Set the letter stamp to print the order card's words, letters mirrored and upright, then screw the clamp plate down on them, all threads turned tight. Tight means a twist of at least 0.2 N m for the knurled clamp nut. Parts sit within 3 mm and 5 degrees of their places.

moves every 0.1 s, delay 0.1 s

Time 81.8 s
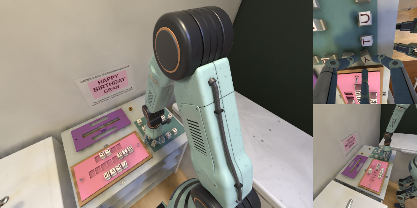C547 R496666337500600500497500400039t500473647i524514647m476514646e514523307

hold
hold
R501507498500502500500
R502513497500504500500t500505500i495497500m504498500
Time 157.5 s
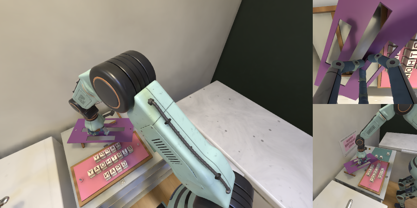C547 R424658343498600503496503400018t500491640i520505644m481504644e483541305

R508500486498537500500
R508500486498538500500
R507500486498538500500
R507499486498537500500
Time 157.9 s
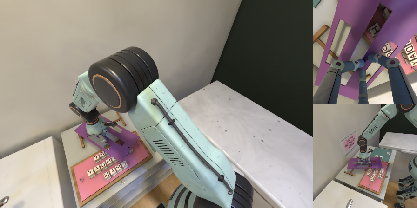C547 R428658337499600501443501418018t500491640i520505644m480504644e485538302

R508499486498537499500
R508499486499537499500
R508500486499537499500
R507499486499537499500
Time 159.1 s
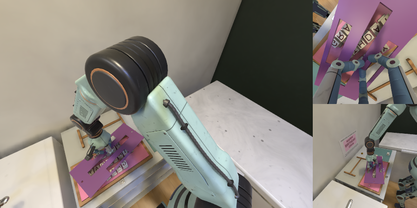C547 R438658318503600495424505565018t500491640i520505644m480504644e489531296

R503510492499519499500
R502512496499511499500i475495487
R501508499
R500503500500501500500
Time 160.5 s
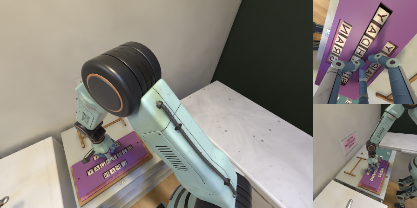C547 R439665316504600494443507582018t500491640i520505644m480504644e486533296

R500504500
R500504500
R500504500501500501500m525497487
R500505500502500501500
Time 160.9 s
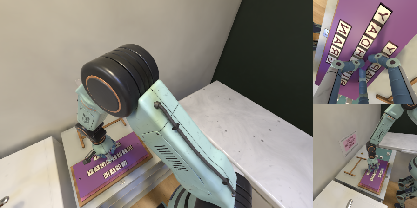C547 R439667316503600494443507582018t500491640i520505644m480504644e485534297

R500504499502500501500
R500502499
hold
hold
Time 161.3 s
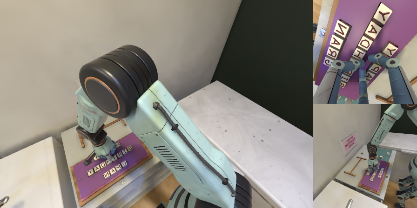C547 R439668316502600497443504582017t500491640i520505644m480505644e484535297

R500500500499500500500t500503498i476496488m524497489
R500501500498500499500t500501499i482497492m515495493
R500501501497500498500t500501500i494499498m506499498
R500500501497500498500t500499500i501500500m499501500
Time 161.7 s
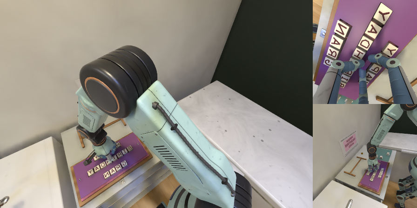C547 R439668316503600495443506582018t500491640i520505644m480504644e484535297

R500500500496500497500
R500500500496500497500
R500499500496500497500t500498501i501501500m500501500
R501499499495500497500
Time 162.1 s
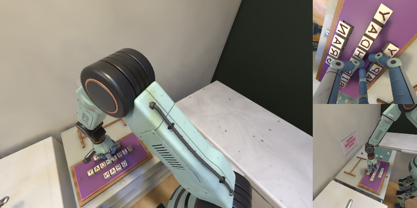C547 R439668316507599489444513582021t500490640i522505645m478505645e483537299

R502498498
R502497497499500499500t500498501i499500500
R503495496501500500500m501499499
R502493497503500502500t500493502i500501500m499501500
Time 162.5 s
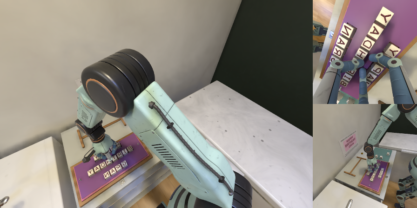C547 R440667315509599486444517581022t500489641i523506645m478506645e483537299

R501490499506500504500t500490503i501504501m499504501
R501490499507500505500t500489504i501506501m498506502
R500494499t500491504m499506502
Ri501504501m499504501
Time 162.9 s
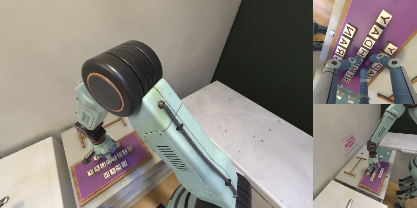C547 R440663314504600494443507582032t500478645i523511646m477510646e486532296

R500500500t500497501
Rt500498500
hold
hold
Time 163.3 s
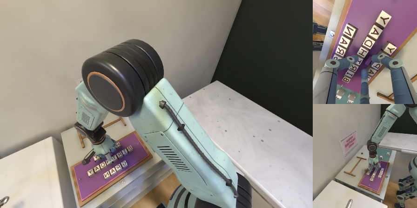C547 R440663314504600494443507582037t500474646i523513646m477513646e487532296

R501497502m500501500
R503494507500499500500
R509495519501497500500
R515498532501495501500i499500500m501500500
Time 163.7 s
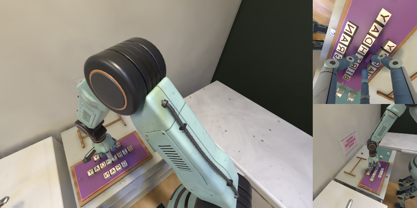C547 R441662317504600494442507581038t500473646i523513646m477514646e488531296

R521500545500493501500t500503499i495497498m505497498
R526500554501492501500t500499500i500501500m500499500
R528500557501491501500t500502500i496498499m504498499
R529500558501491501500t500499501i502501501m498501501
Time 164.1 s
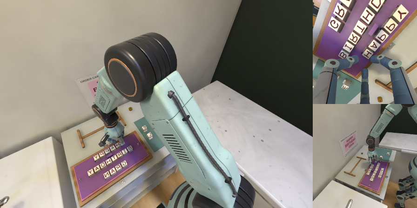C547 R451661337502600495434505575034t500474646i521513646m479512646e493532303

R529500559502491500500
R528500558502491500500
R528500558502491500500
R528500557502491500500
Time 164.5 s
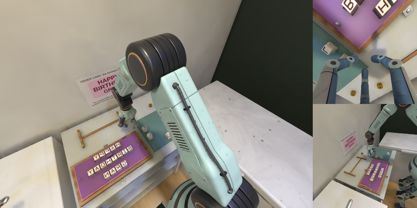C547 R463661362502600496424504565036t500474647i522513646m478513646e499536315

R528500557501491501500
R527500558501491501500
R528500558502491500500
R528500557502491500500
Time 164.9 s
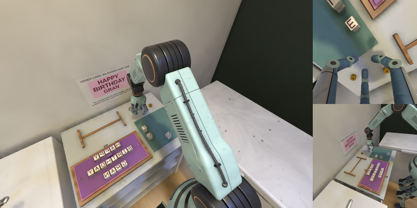C547 R475661387500600497416502554036t500474647i523513646m478513646e505543326

R526501554502491500500
R524503550502492500500
R518511538502495500500
R511519524501497500500
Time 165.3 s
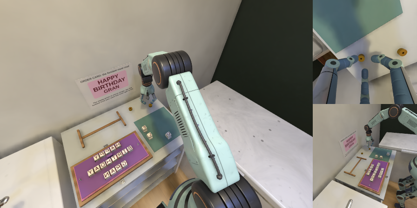C547 R487663410500600499410501543036t500474647i523513646m478513646e511555338

R504520512501498500500
R501516504
R500509500
hold
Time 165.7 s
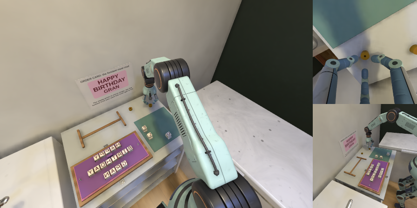C547 R489670415500600500409500541036t500474647i523513646m478513646e512563343

hold
hold
hold
R500507497500497500500
R500515494500494500500
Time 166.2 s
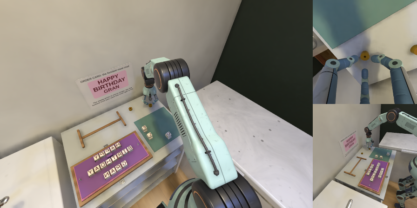C547 R489671415500600500409500541036t500474647i523513646m478513646e512564343

R500517496500495500500
R500514499
R500509500
hold
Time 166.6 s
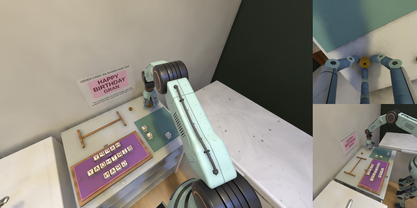C547 R489677413500600500407500535036t500474647i523513646m478513646e512566344

hold
Rt500506500i495497500m504498500
Rt500510500i491495500
Rt500505500i496498500m504497500
Rt500505500i496497500m504497500
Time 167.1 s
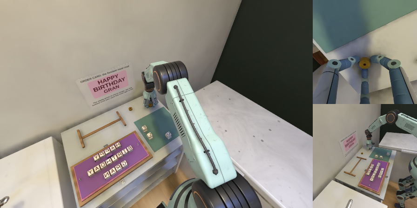C547 R489677413500600500407500536029t500479647i519511647m480512647e512566344

Rt500499500i500500499m504497500
Rt500501500i499499500m501500500
Rt500507497i491495496m508495496
Rt500514493i483490491m515492491
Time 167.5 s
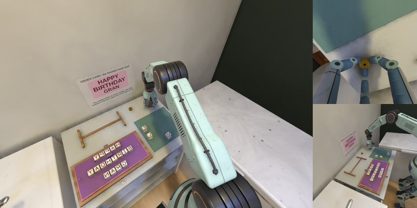C547 R489677413500600500407500536024t500480647i518510647m483510647e512566344

Rt500513494
Ri485491492
Rm513492493
hold
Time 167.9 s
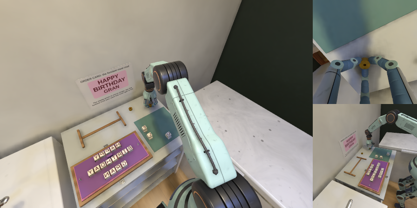C547 R489677413500600500407500536020t500482646i516509646m484510646e512566344

hold
R500491500
R500481499
R500471498500498500500
R499467494499495500500
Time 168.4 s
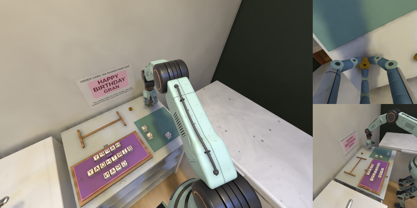C547 R489673413500600500407500536020t500482646i516509646m484510646e512564343

R496471480499483500500t500513494i484490491m515490492
R493481464500471500500t500515493i482489489m517489490
R490491452500460500500t500516491i480488487m519488488
R490497446499455500500t500516492
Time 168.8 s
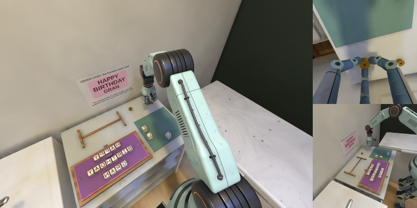C547 R487662404500600500401500511020t500482646i515509646m484509646e512551335

R489500442499452500500
R489500441500451500500
R489500442500452499500
R489500443499452499500
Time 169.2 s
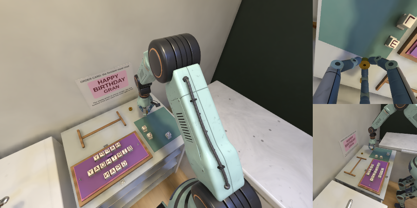C547 R482662380499600501417500444020t500483646i515509646m484509646e510537323

R489500443499452500500
R489500443499453500500
R490500443499453500500
R490500447499455500500
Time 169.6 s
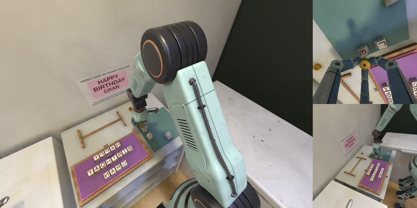C547 R477661355500600501474500403020t500483646i515509646m484509646e507529311

R491500455500462500500
R493501464500470500500
R496503476499480500500
R497503486499488500500
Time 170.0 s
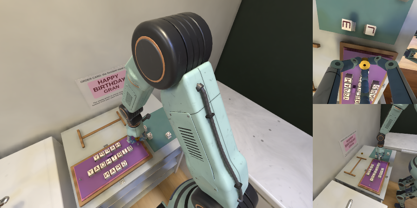C547 R474662335500600501532501405020t500483646i515509646m484509646e506524302

R499502493499494500500
hold
R500500500
hold
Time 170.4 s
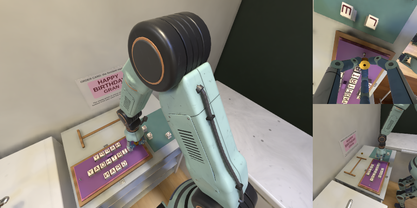C547 R473663331500600500543500410020t500483646i515509646m484509646e505524301

hold
Ri481487488
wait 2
R502504503
R503508506
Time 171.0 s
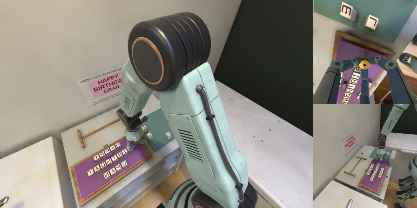C547 R473663331499600500543500409020t500482646i515509646m484509646e505524301

R503509506
R502507504501500499500
R501506501
R500504500
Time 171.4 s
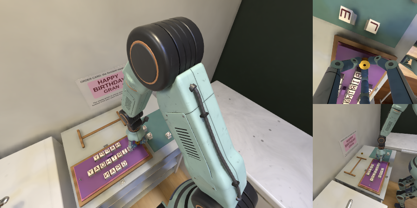C547 R474666333500600500542500409020t500482646i515509646m484509646e503526304

R500503500500497500500
R500503500500495500500
R500503499500494500500
R499503499500493500500
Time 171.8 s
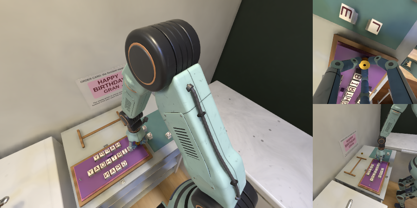C547 R474668333500600500547500412020t500482646i515509646m484509646e502527305

R499503500500493500500
R499503500500495500500
R499502500500497500500
hold
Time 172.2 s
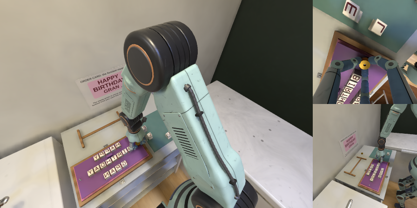C547 R474669333500600500554500416020t500482646i516509646m484509645e501528306

hold
R499501500500525501500
R499501500500549501500
R499501500500559501500i480488488m517487489
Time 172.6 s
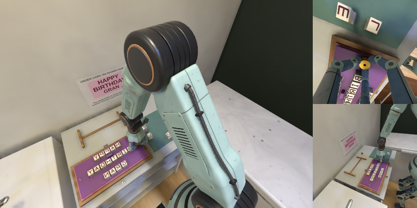C547 R474669333500600500533500406020t500483646i516508646m485510645e501528306

R499501500500561500500
R499501500500562500500
R499501500500562501500
R500501500500560501500
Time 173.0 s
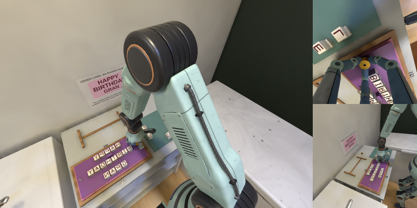C547 R474669333500600501448501415020t500482646i516508646m485509645e501528306

R500501500500561501500
R499501500500560500500
R500501501499561500500
R500501501500560501500
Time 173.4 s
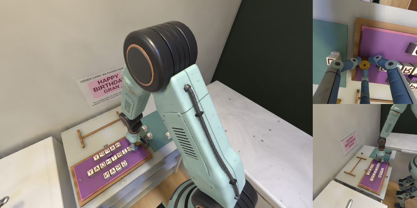C547 R474669333501600501401501487020t500482646i516508646m485509645e501528306

R500501500500561501500
R500501500500561501500i479489488m516486489
R500501500500561501500
R500501500500562500500
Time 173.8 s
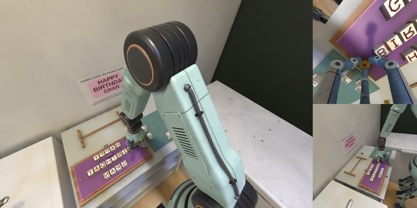C547 R474669333500600500427500569020t500482646i516509646m484509645e501528306

R501501500500562500500
R501501500500561501500
R501501500500561501500
R501501500500561500500
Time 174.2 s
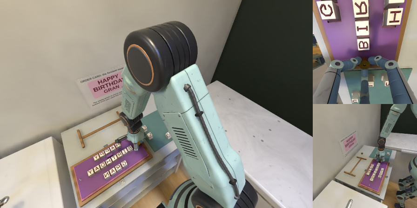C547 R474669333500600500509500600020t500482646i515509646m484509645e502528306

R500501499500560500500
R500501499500561501500
R501501499500560501500
R500501499500560500500
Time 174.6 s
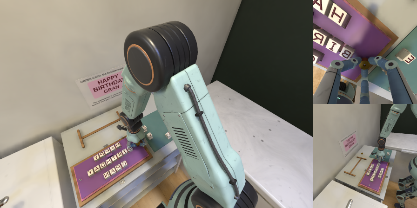C547 R474669333499600500583500556020t500483646i515509646m484509645e501528306

R500501499500562500500t500513494i485491492m514490493
R500501499500562500500t500504498i495497498m505496498
R500500499500557500500t500499500i501500500m499500500
R500497499500535500500t500497500i502502500m497501500
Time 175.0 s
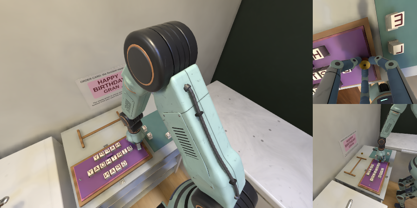C547 R474669333500600500596500471021t500482646i516509646m484510646e501528306

R500494499500514500500t500495500i503503500m495502500
R500495500500503500500t500493500i505504500m493503500
Rm496502500
Ri503501500
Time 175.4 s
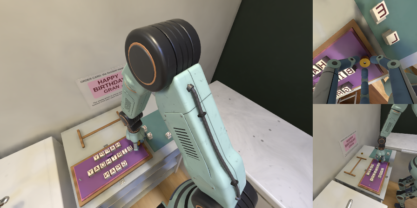C547 R474667333500600500587500451033t500475646i520513646m478512646e502527305

Rm500501501
R500500500500496500500i501500500
R500500500500475500500
R500500500500453500500
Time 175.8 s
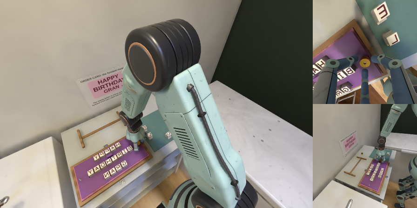C547 R474667333500600500590500457037t500473646i522513646m477513647e502527305

R500500500500443500500
R500500500500440499500
R500500500500440499500
R500500500500439500500
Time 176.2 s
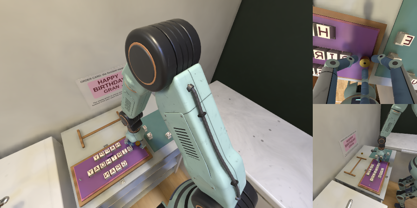C547 R474667333500600501592500539037t500473646i523514647m477514647e502527305

R500500500500440500500
R500500500500441499500
R500500500500440499500
R500499500500440499500
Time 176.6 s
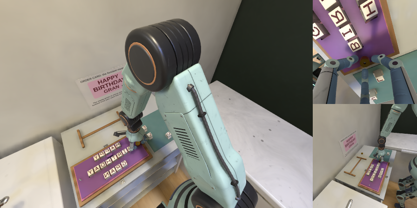C547 R474667333500600501527499596037t500473646i523513647m477514647e502527305

R500499500500440500500
R500500500500440500500
R500500500500440499500
R500500500500440499500
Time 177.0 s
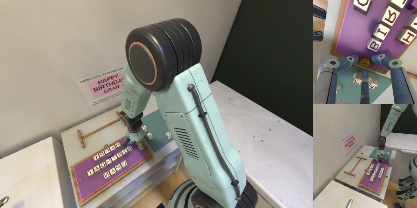C547 R474667333500600501442499581037t500473646i523514647m477514647e503527305

R500500500500439499500
R500500500500441499500
R500500500500441499500
R500500500500441500500
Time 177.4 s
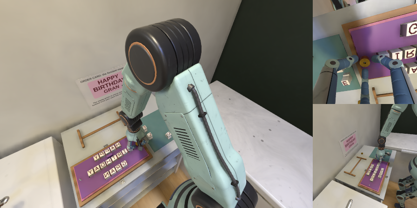C547 R474667333500600501400500505037t500473646i523514647m477514647e503527305

R500500500500440500500
R500499500500439499500
R500499500500441499500
R500500500500440499500
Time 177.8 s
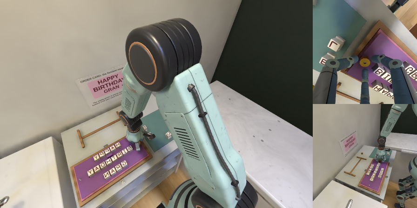C547 R474667333500600500434500425037t500473646i523513647m477514647e503526305

R500500500500440500500
R500500500500440500500t500505500i495497500m505497500
R500500500500441499500t500510500i491495500
R500500500500445499500i496497500m505497500
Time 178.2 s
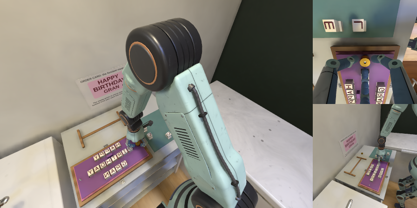C547 R474667333500600500516500401032t500476646i521512647m479512647e503526305

R500504500500464500500t500504500i495497500m505497500
R500507500500491500500t500501499i496497498m504497498
R500506499500523500500t500504498i492495496m507496496
R500503499500548501500t500508497i490495496m508495496
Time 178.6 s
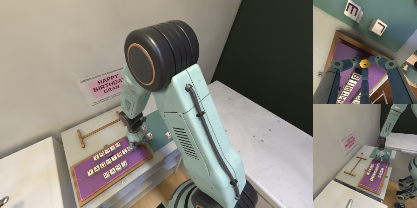C547 R474668333500600500551500414022t500481646i517509647m484510646e502527305

R500501500500559501500t500509497i489496496
R500501500500560500500i488496495m508494496
R499501500500562500500t500510496i487496494m510493495
R499501499500562501500i486495493m511492494
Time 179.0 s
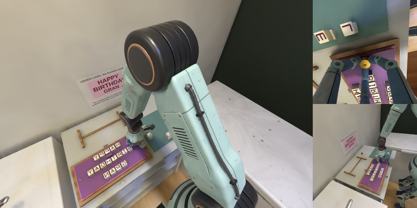C547 R474669333500600500470500405021t500482646i516508646m484510646e502528306

R499501500500562501500t500511495i485494493m512491494
R499501500500561500500t500512494i485494493m513491493
R499501500500560500500t500513494i484493492m514491492
R499501500500562501500t500514494i483493492m515490492
